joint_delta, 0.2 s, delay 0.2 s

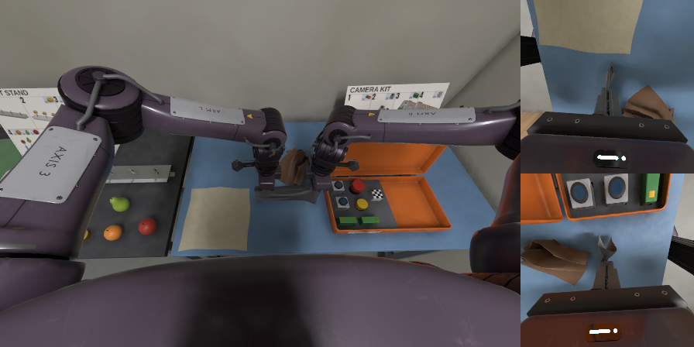R joints 94 46 -117 109 -66 -5 64, 423 -202 133, 0 0 -100, -100 4 0, 2. L joints 92 2 -114 87 -66 3 82, 431 -39 133, 0 0 -100, 100 -5 0, 2. Torso joints 880. Base. Head -3 58. Camera 126 -5 726, 52 -2 -85, -5 -100 0

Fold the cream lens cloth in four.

R501496503495498503499498 L502500501495498503496498 B500500500 E500500
